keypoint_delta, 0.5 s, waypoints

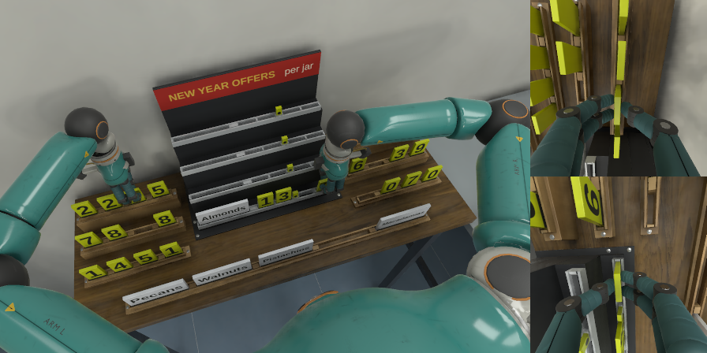R 127 731 469, -3 99 14, 28 14 -95, 3, tips 0 -11 145, 12 9 147, -12 9 146. L -349 699 430, -1 100 1, -29 -1 96, 5, tips 0 10 146, 12 -13 147, -12 -12 147. Base. Camera 803, -3 83 55, 100 4 0

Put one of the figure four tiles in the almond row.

R501506495497496511495497520t500514494i500489495m500489496 L500500500501501495498501504t500484491i500511495m500512494 B500500500
